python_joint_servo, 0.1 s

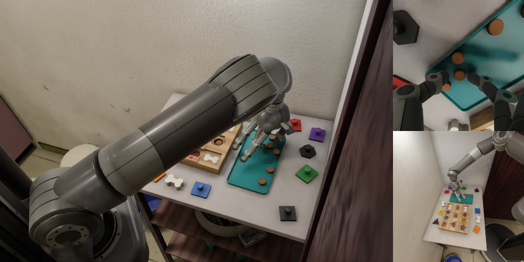R joints 2 68 40 79 -66 60 -145, 650 250 33, 0 -1 -100, -100 -3 0, 33, tips 0 -29 176, 30 125 157, 0 27 178, -30 124 157. Torso joints 884. Base. Camera 234 -392 914, 16 67 -72, 93 -36 -12
arm.servo_j([0.029, 1.184, 0.697, 1.384, -1.152, 1.050, -2.539])
arm.gripper.move(0.033)
arm.move_thumb(0.000, -0.029, 0.176)
arm.move_index(0.030, 0.125, 0.157)
arm.move_middle(0.000, 0.027, 0.178)
arm.move_ring(-0.030, 0.124, 0.157)
torso.move(0.884)
base.move(0.000, 0.000, 0.000)

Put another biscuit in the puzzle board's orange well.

arm.servo_j([0.026, 1.192, 0.694, 1.382, -1.154, 1.041, -2.535])
arm.move_ring(-0.030, 0.125, 0.157)
